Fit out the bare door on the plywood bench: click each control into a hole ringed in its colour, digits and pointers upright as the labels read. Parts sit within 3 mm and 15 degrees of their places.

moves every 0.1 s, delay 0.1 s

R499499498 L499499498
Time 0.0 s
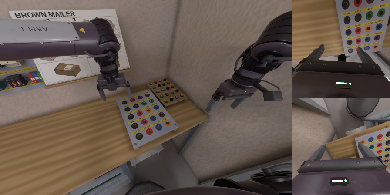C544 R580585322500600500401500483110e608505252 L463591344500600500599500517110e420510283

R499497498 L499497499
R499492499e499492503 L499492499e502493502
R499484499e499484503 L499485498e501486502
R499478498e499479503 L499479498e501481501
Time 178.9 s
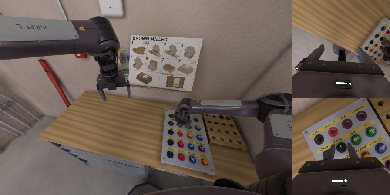C544 R565660355529587541581500441041e606562301 L463590344500600500599500517110e420509282

R534489506502503498500
R544493508502504498500
R548496509503505498500
R549497509503506497500
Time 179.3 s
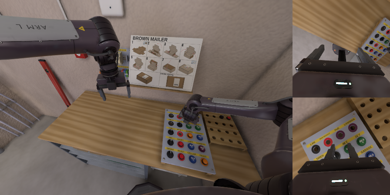C544 R582656358533585541578500437041e615560291 L463590344500600500599500517110e420509282

R548498509503506497500e510496486
R548498510504506497500
R548499509504507497500
R549501508504507496500
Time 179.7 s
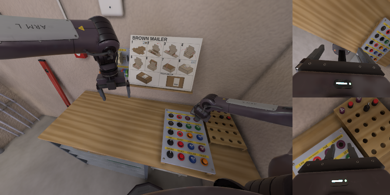C544 R601655362540582542573500431041e618559285 L463589344500600500599500517110e420509282

R549502509504507496500
R549502509503507496500
R547502509503506496500
R547503509503506496500
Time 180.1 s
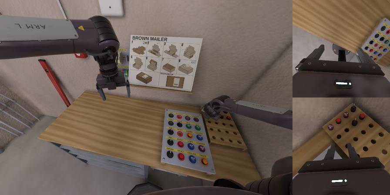C544 R626657367550577541564500423041e620560282 L463589344500600500599500517110e420509282

R548505508503506497500e496502508
R547506508503505497500e493502512
R541506508503504497500
R535507506502503498500
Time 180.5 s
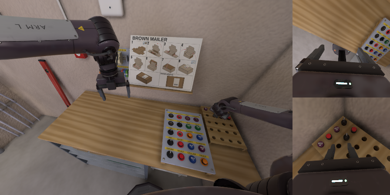C544 R645660371556573539558500418041e619561284 L463589344500600500599500517110e420509282

R525507504501502499500
R516506502
R508505501500501499500
R503503499
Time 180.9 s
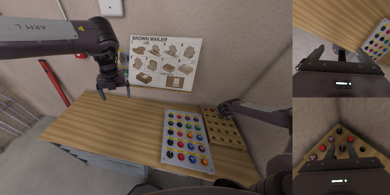C544 R658664374559571538555500416041e616565288 L463590344500600500599500517110e420509282

R500501499
hold
hold
R499505498
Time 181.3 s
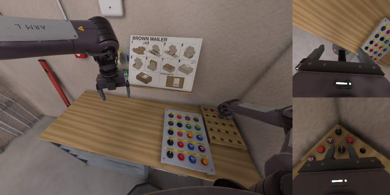C544 R658665374559571538554500416041e616565289 L463590344500600500599500517110e420509282

R499512499
R499514499
R499513499
R498509499
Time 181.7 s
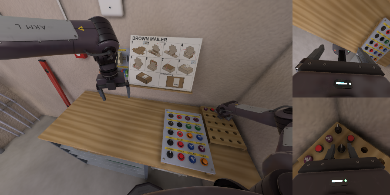C544 R659670374560571538554499416041e614568291 L463590344500600500599500517110e420509282

R499504498
hold
R499499498
R499499498501500500460
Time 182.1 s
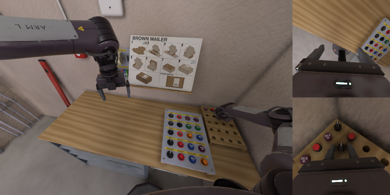C544 R658673374559571538554500416041e612570292 L463590344500600500599500517110e420509282

hold
hold
hold
hold
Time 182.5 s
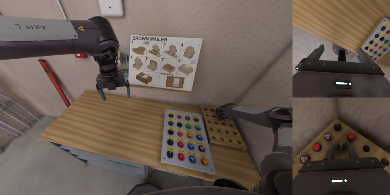C544 R658673374559571539554500416041e613570292 L463590344500600500599500517110e420509282

hold
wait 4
R499497499
hold
R499498499
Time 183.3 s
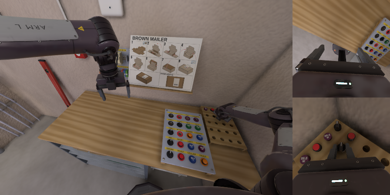C544 R658673374559571539554500416028e613569292 L463590344500600500599500517110e420509282

hold
hold
R499490499
R499480498
R499470498
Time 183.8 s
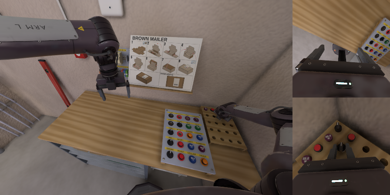C544 R658669374559571539554500416028e614567290 L463590344500600500599500517110e420509281

R497466498
R485472499500498500500
R470480499500495500500
R457486500500492500500
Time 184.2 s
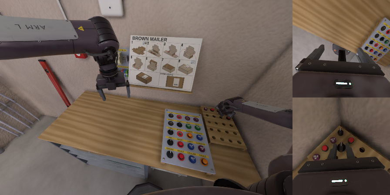C544 R654658374558571540556501417028e618563285 L463589344500600500599500517110e419509282

R449489500500490500500e502494497
R445492500500488499500e501495500
R444494500500486500500e500497500
R444495499500485500500
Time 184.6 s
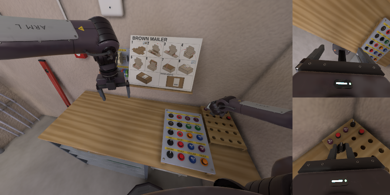C544 R631654375551570549569500428028e620560282 L463590344500600500599500517110e420510282

R444496500500484500500
R444497500500483500500
R443498500500482500500
R443498500500482500500
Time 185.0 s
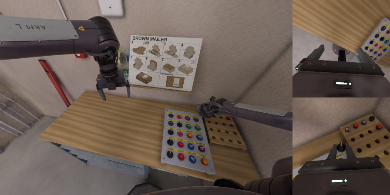C544 R607653375538571560585500447028e621559281 L463589344500600500599500517110e420509282

R443500500500483501500
R443505500500484501500
R444509500500485500500
R445504499500486500500
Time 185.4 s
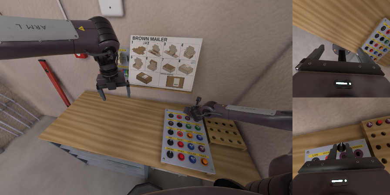C544 R579655376519571568596500473028e617561288 L463589344500600500599500517110e420509282

R446496499500487500500
R451497499500489500500
R459502499500492500500
R470505499501495500500
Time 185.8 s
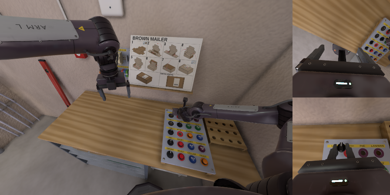C544 R557656376508571570599500490028e611563296 L463589344500600500599500517110e420509282

R480506499500497500500
R489505499
R496502499
R499501498
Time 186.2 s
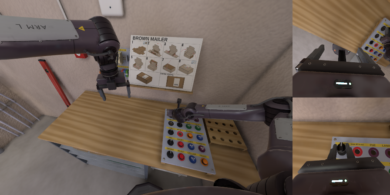C544 R552658376506571570600500492028e608564299 L463589344500600500599500517110e420509282

hold
hold
hold
hold
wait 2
